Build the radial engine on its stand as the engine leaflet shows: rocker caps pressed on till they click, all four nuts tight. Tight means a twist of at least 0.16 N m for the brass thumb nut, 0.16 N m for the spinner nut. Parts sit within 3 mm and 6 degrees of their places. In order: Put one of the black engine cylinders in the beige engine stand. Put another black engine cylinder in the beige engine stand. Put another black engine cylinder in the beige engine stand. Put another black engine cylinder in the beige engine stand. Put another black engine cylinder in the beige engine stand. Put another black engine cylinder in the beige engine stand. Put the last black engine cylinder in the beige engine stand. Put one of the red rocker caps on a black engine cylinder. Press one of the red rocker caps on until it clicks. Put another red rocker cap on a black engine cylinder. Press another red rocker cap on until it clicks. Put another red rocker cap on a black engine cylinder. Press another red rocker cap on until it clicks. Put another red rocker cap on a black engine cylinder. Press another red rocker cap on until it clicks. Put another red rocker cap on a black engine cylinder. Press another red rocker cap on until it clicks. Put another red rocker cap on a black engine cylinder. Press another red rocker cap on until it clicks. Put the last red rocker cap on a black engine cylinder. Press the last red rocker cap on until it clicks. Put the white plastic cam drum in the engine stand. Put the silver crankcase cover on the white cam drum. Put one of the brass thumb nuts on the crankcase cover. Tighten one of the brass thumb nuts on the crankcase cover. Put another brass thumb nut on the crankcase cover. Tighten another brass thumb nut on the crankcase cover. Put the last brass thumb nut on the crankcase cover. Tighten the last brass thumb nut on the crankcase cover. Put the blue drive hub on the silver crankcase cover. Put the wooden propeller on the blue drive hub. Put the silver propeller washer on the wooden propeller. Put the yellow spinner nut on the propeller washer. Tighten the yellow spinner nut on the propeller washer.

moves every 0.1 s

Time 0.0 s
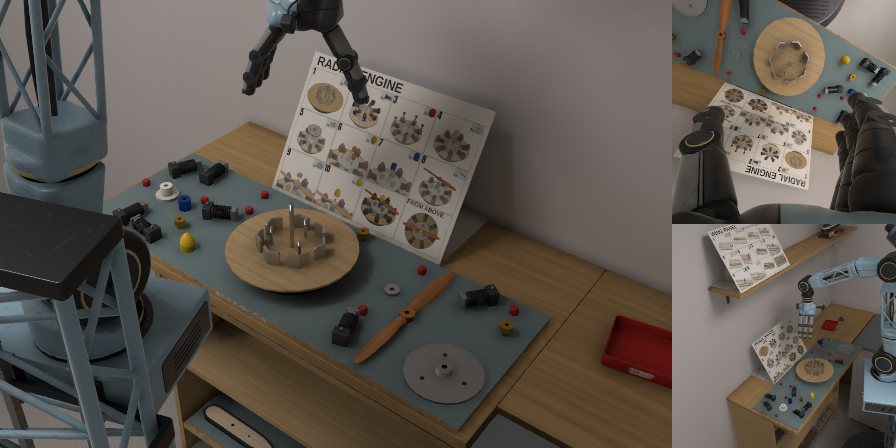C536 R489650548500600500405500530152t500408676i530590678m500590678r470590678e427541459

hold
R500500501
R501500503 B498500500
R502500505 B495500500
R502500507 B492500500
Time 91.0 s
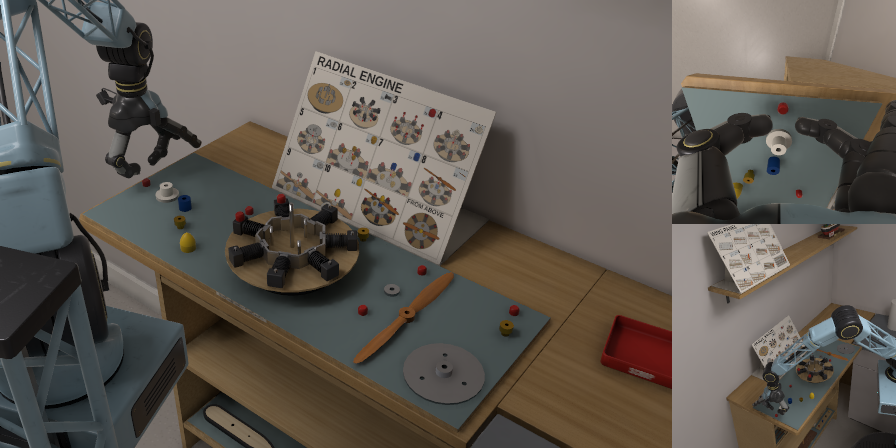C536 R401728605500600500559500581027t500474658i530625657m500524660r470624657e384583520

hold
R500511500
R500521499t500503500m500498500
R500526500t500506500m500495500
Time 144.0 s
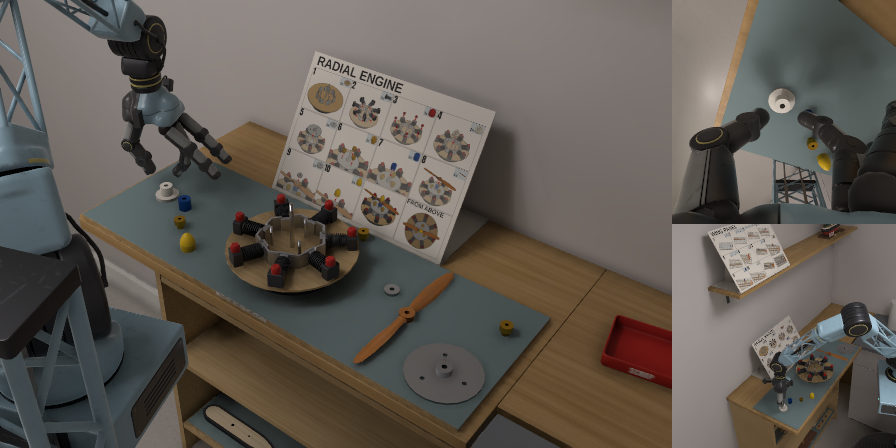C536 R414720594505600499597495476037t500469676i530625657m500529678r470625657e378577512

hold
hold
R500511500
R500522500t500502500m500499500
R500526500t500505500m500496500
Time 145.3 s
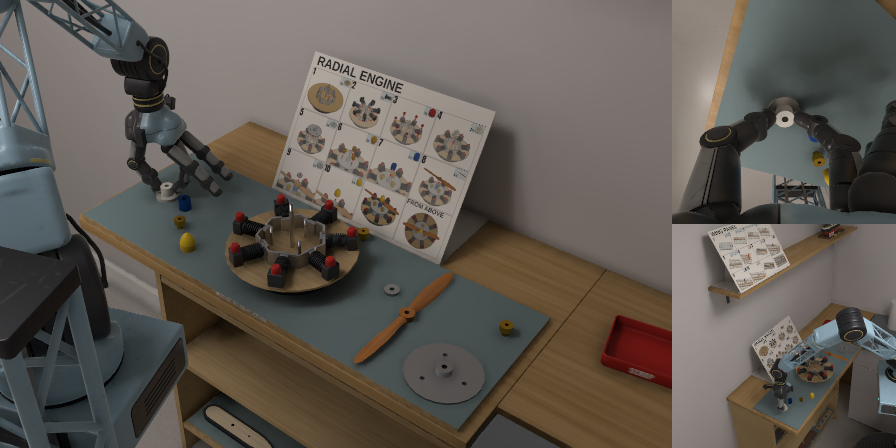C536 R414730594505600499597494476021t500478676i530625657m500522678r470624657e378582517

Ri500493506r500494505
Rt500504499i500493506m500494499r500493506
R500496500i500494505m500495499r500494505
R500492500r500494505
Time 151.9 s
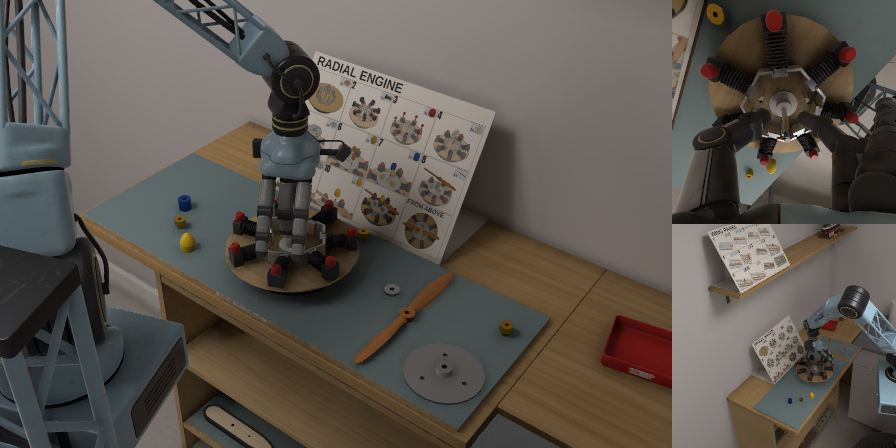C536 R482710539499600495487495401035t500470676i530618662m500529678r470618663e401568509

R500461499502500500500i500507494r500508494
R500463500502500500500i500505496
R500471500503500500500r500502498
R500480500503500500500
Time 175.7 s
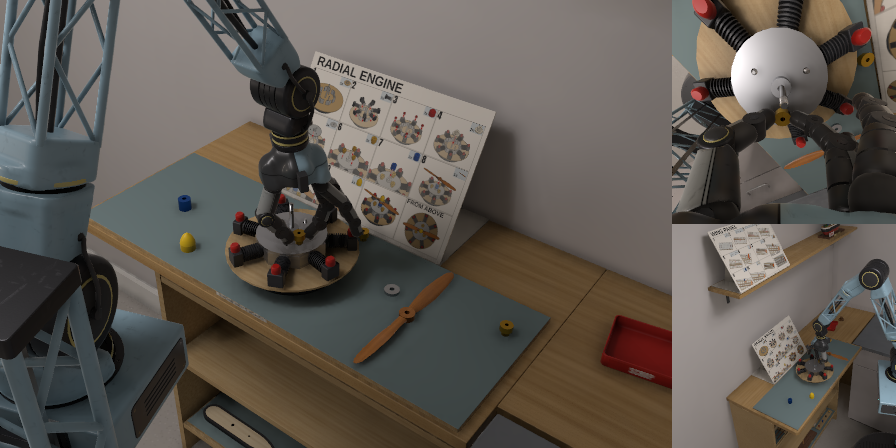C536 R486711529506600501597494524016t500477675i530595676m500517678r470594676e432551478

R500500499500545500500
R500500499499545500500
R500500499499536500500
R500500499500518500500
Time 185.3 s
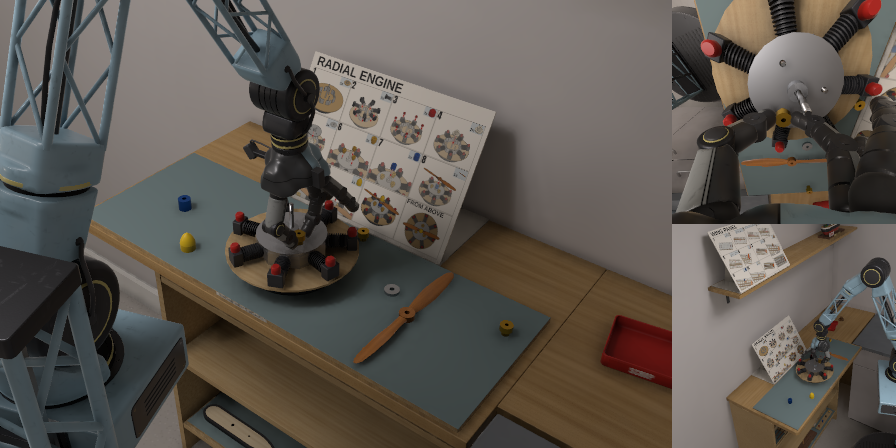C536 R486712529506600503571494570016t500478674i530610668m500518677r470611668e437551474

R499499500503550501500i500492505m500486495r500494504
R499499500503549501500t500507498i500492505r500497502
R499500500503549501500t500506498i500492504m500488496r500498501
R500500500503549501500t500504499i500491504m500490497r500498501
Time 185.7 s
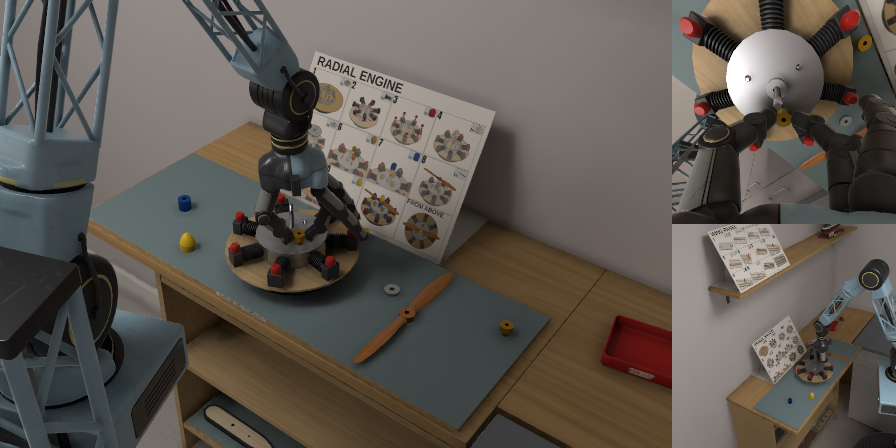C536 R486712529506600503600494505016t500478675i530601673m500518677r470606671e432551477

R500500500503549501500t500503499i500493504m500491497r500498501
R500500500503540501500t500502499i500495503m500493497r500497502
R500500500501521500500i500498501m500494498
Rt500502499i500502499r500499500
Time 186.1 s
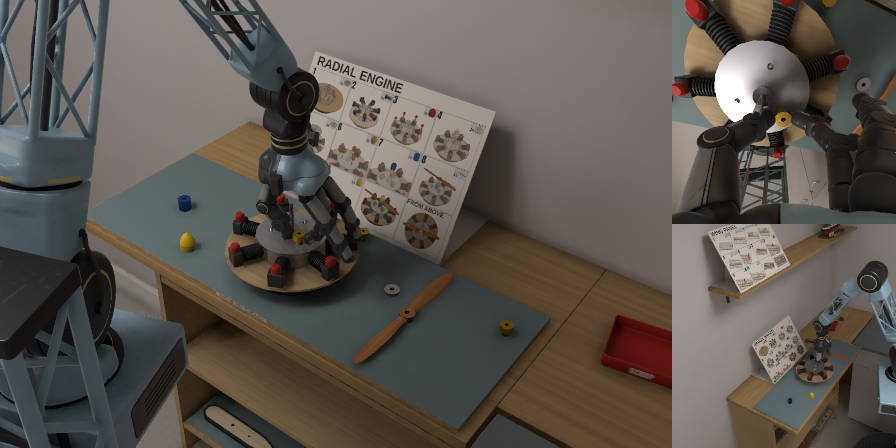C536 R486712529506600503591495460017t500477675i530595676m500518677r470604673e428552480

Rt500503499m500493498r500502498
Rt500504499i500502499m500492497r500501499
Rt500502499i500499500m500496498r500500501
R499500501500499500500t500501500m500499500
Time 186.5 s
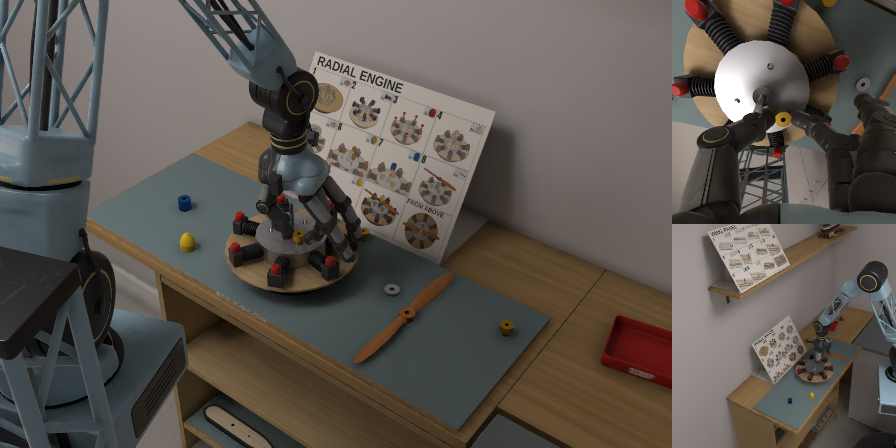C536 R486712529507600502592495460018t500477675i530596675m500518677r470605672e428552481

R499500500500489500500t500499500m500501500
R500500500499471500500
R500500500497457499500t500498500m500500499
R500500500497451499500t500498500m500501500
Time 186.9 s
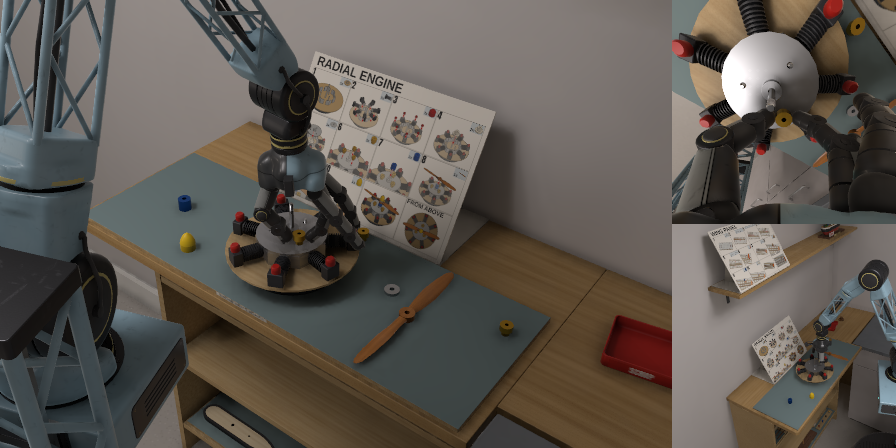C536 R485712529506600503600493505022t500476675i530596675m500521678r470603673e431551478

R500500500497451499500t500498500m500501500r500500499
R501500499497451499500
R500500500497451499500t500499501i500510495r500507495
R500500500497452499500t500503501i500529482m500499501r500523484
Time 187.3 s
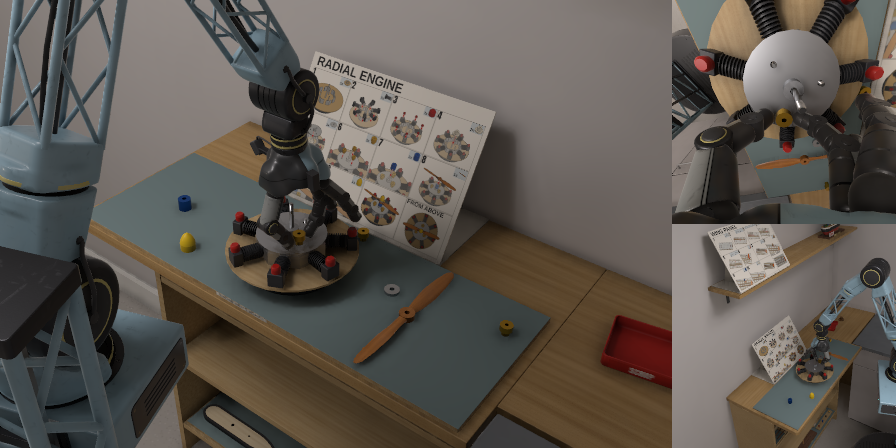C536 R485712529506600503571494571024t500474676i530601673m500521678r470607671e436551475

R500499500497452499500t500502500i500526483m500496499r500520486
R500499500497459499500t500509497i500511492m500484495r500508494
R500500500499478499500t500516494i500494504m500474489r500497502
R500500500500502500500t500512496m500480492r500492506
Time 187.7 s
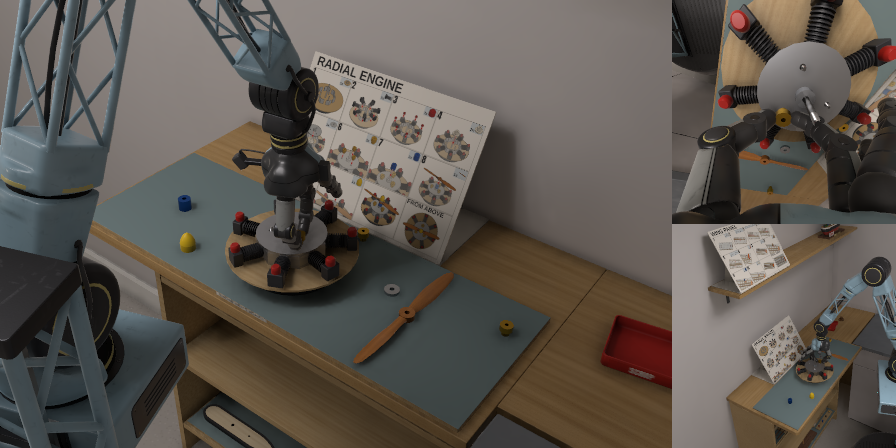C536 R486712529506600503532495595016t500479675i530616663m500517677r470618662e440550472

R499500499502527501500t500506498i500492506m500490496r500492506
R499500500503543501500t500502499i500492505m500494498r500492506
R500499500503549501500t500502500i500492505m500495499r500492505
R500500500503550501500i500492505m500494498r500493505
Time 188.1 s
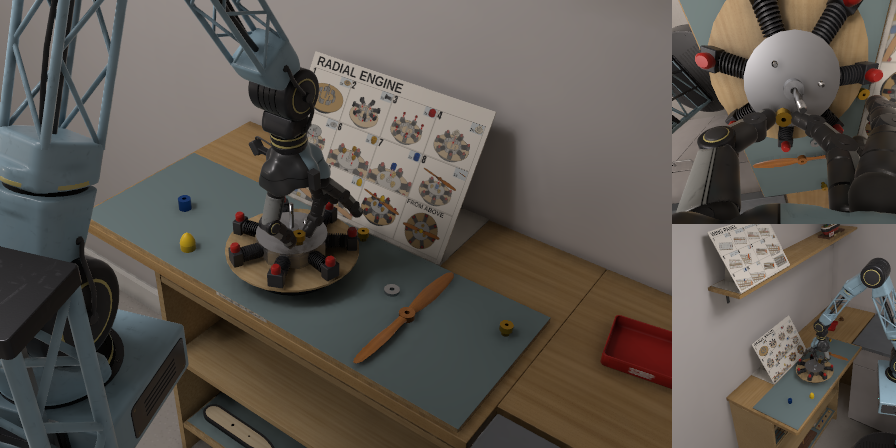C536 R486712529506600503580493559017t500478675i530607669m500518678r470608669e436551474

R500500500503550502500i500494504m500493498r500495503
R499500500503549501500i500495503m500494498r500496502
R499500500503548501500t500501500i500500501m500496499r500501499
R499500500503548501500i500504497m500497499
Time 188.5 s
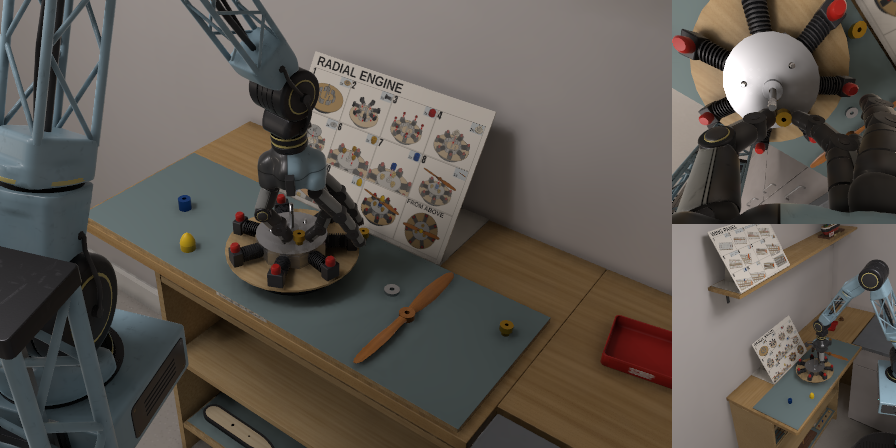C536 R485712529506600503599494491018t500478676i530604672m500519678r470605671e431551478

R500500500503543501500t500501500i500503498m500498499r500502499
R500500500502524500500t500501500i500499500m500499500r500499501
R500500500500501500500t500499500i500497502m500499500r500497502
R500500500498476499500m500500499
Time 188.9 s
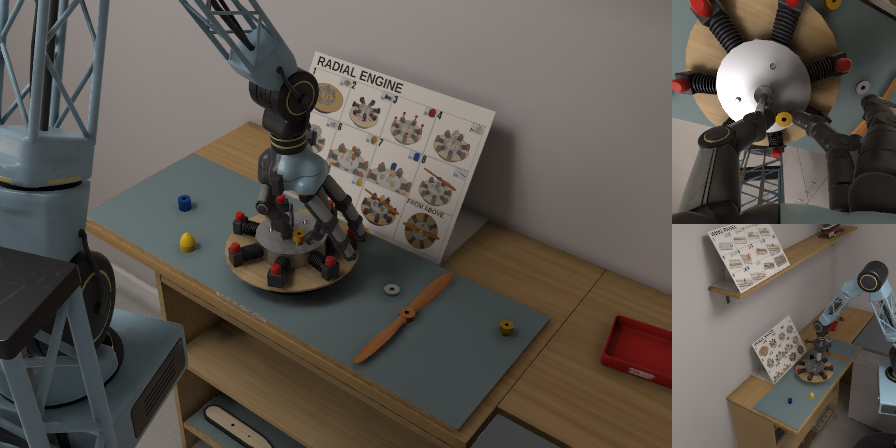C536 R485712529506600503594495467020t500477676i530603672m500520678r470605672e429552480

R500500500497458499500t500498500
R500500500497451499500m500501500
R500500500497450499500t500497500m500502500
R500500500497451499500m500502500
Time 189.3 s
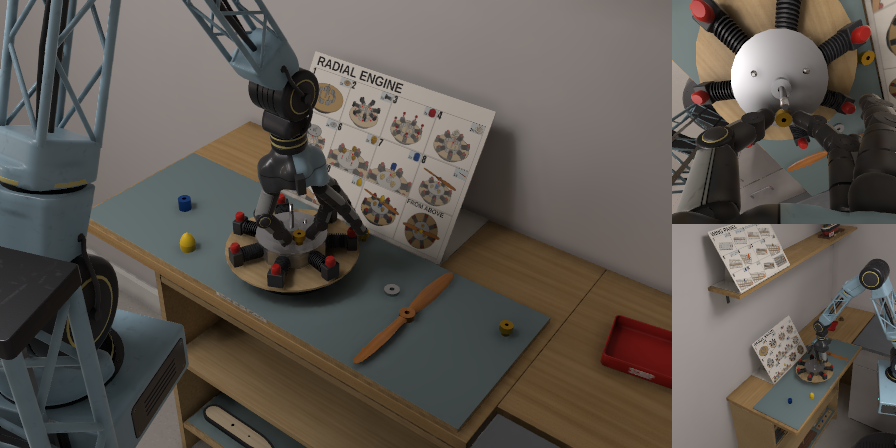C536 R485712529506600503592493538024t500475676i530602673m500521678r470604672e433551477

R500500500497452499500i500504497m500503500r500504498
R500500500497452499500t500504500i500523484m500498500r500521485
R500500500497451499500t500505499i500520486m500493498r500518487
R500500500497456499500t500502500i500516488m500499500r500514489
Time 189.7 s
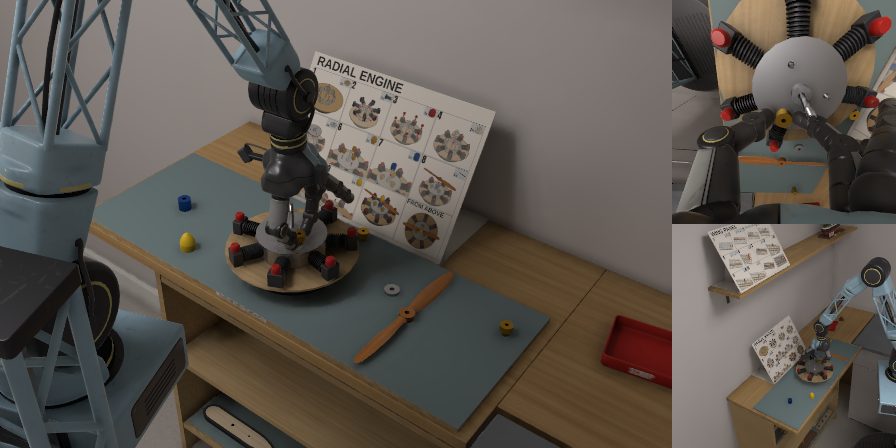C536 R485712529506600503545495589020t500477676i530621660m500520677r470621660e438551473

R501499499498474499500t500502499i500505495m500497499
R500500500500497500500t500506498i500497502m500492497r500499500
R499500500502523501500t500509497i500493506m500486495r500494505
R500500500503541501500t500509497i500492506m500486495r500491507
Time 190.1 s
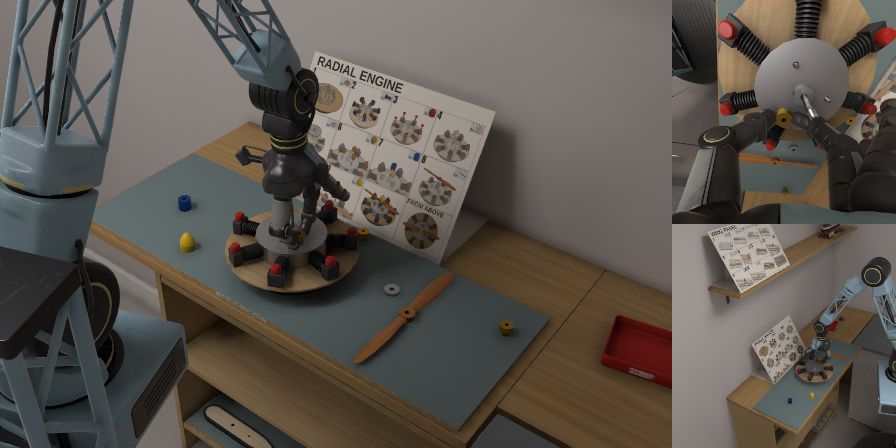C536 R486712529506600503551494586017t500479675i530619661m500518677r470617664e439551473

R500499500503548501500i500492506r500493506
R500499500503549501500i500492506m500488496r500495504
R500500500503549501500t500507498i500492505m500489497r500497502
R500499500503549501500t500506498i500492505m500490497
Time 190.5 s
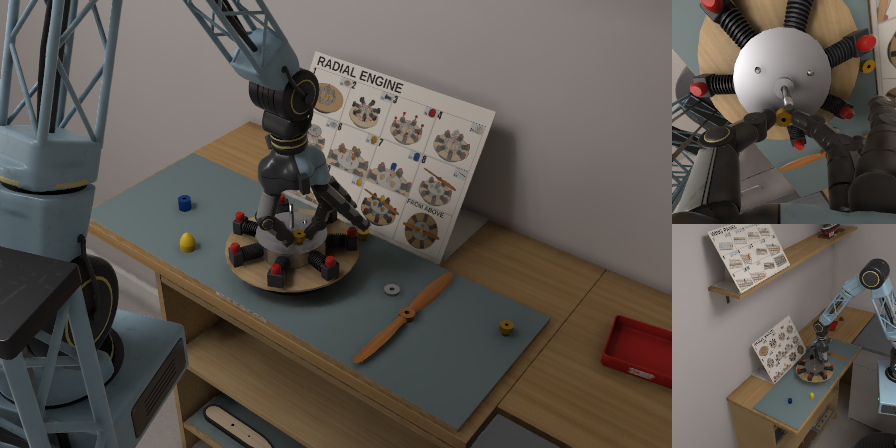C536 R486712529506600503592493538016t500478675i530611668m500518677r470610669e434551476

R500499500503549501500i500492505m500492497
R500500500503548501500t500504499i500492505m500493498
R500500500503545501500t500503499i500492504m500495498
R500499500502529501500i500495502m500496498r500504497
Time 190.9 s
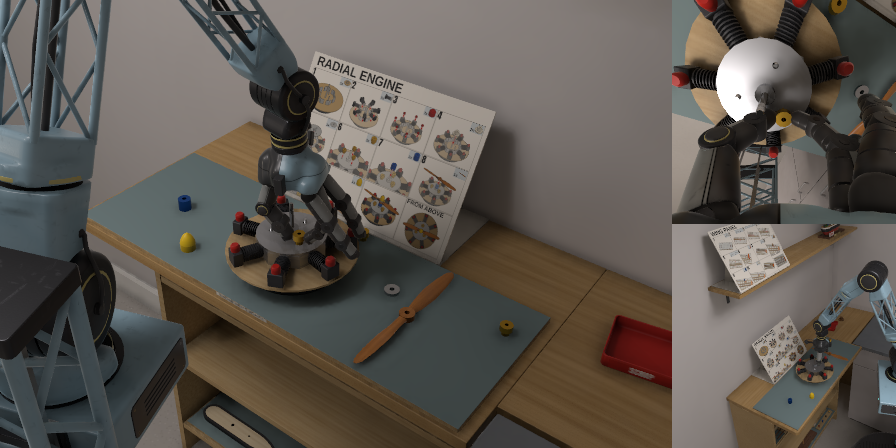C536 R486712529506600503593495463017t500478675i530599674m500519678r470606672e429552480

Ri500501500m500497499r500505496
R500500500t500502500i500505497r500507495
Rt500503499m500495498
Ri500501499m500496498r500505497
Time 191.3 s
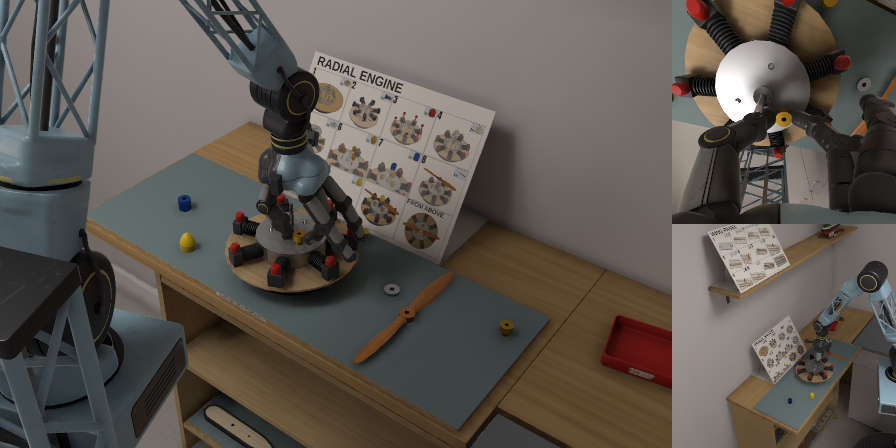C536 R485712529506600503592496460018t500478676i530603672m500519677r470609670e428552481

Rt500501500i500499501m500499500r500500501
R500500500500496499500t500499500m500501500r500497502
R500500500499479499500
R500500500498461499500t500499500i500499501m500501500r500497502
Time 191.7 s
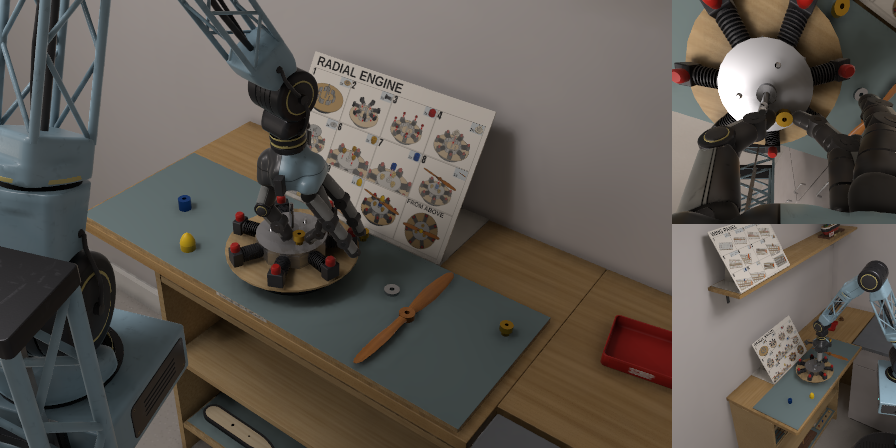C536 R485712529506600503598494480020t500477676i530602673m500521678r470607671e429552480

R501500500497452499500t500498500m500501500r500499501
R500500500497450499500t500497500i500501500m500502500r500501499
R500500500497451499500i500501499m500502500
R500500499497452499500i500505497r500505497
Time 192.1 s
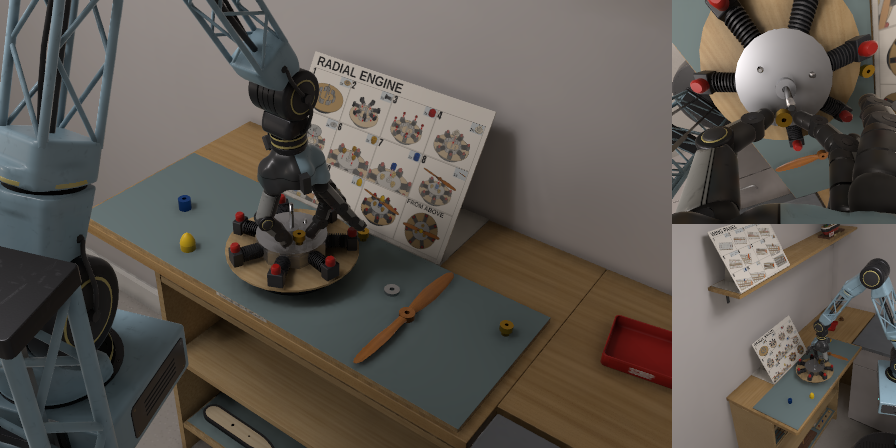C536 R486712529506600503586493550025t500474676i530602673m500523678r470603673e435551476

R500499500497452499500t500503500i500523484m500498500r500521484
R500499500497451499500t500504499i500521485m500495499r500520484
R500500500497453499500t500501500i500515488m500500501r500515488
R500500500498470499500m500499500
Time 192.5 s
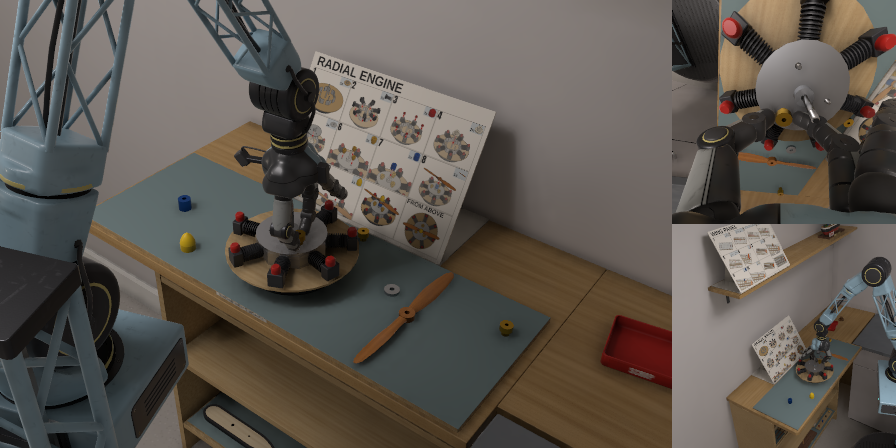C536 R485712529506600503535495594021t500476675i530621660m500521678r470621660e439550472

R500500500499492499500t500506498i500501499m500491497r500503498
R500500500501518500500t500512496i500497502m500482493r500496503
R500500500503538501500t500512496i500493505m500483493r500492507
R500500500503548502500t500510497i500493505m500485494r500492506
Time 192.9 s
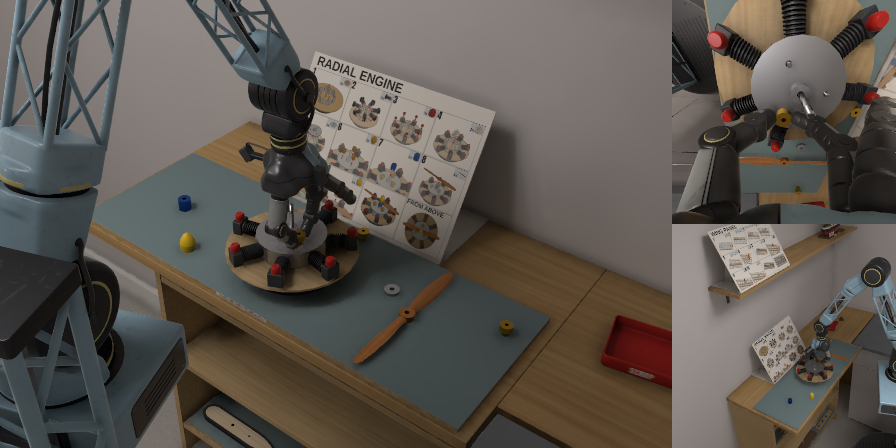C536 R485712529506600503563494577016t500479675i530612667m500518677r470618663e438550473

R500499500503550502500t500508498i500496503m500488496r500492506
R500499500503549501500t500507498i500499501m500489496r500492506
R500500499503549501500t500506498m500491497r500492505
R500500500503549501500t500505498i500501499m500492497r500492505
